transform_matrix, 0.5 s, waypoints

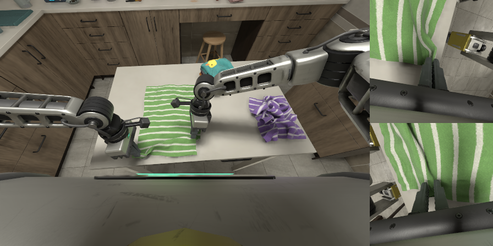R 302 -35 866, -31 12 -94, 95 5 -31, 12. L 219 175 885, -20 -15 -97, -98 -5 21, 2. Base. Head 0 62. Camera 104 0 1333, 47 0 -88, 0 -100 0
right matrix: -0.012 0.951 -0.309 0.302 0.991 0.051 0.120 -0.035 0.130 -0.305 -0.943 0.866; gripper: 0.012
left matrix: 0.084 -0.975 -0.205 0.219 -0.987 -0.053 -0.151 0.175 0.136 0.215 -0.967 0.885; gripper: 0.002
base: 0.000 0.000 0.000
head: -0.001 1.083

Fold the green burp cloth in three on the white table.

right matrix: -0.011 0.951 -0.309 0.302 0.991 0.051 0.121 -0.035 0.131 -0.305 -0.943 0.866; gripper: 0.008
left matrix: 0.084 -0.977 -0.198 0.220 -0.987 -0.054 -0.151 0.175 0.137 0.208 -0.968 0.885; gripper: 0.000
